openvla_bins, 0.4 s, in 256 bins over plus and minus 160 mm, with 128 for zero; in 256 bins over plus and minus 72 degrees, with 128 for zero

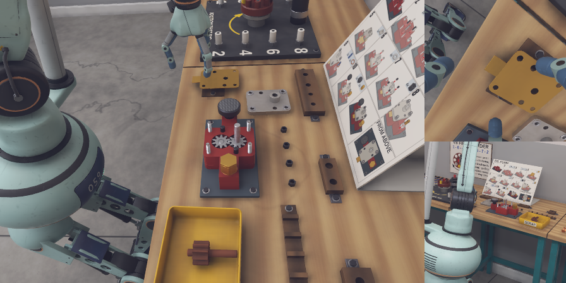R -45 -205 847, 6 70 72, 100 -8 -1, 98, tips 0 -57 147, 49 28 146, -49 28 147. Base. Camera 1359, -7 -69 -72

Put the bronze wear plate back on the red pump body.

127 137 141 128 134 134 177 128 128 128 128 128 128 128 128 128 128 128 128
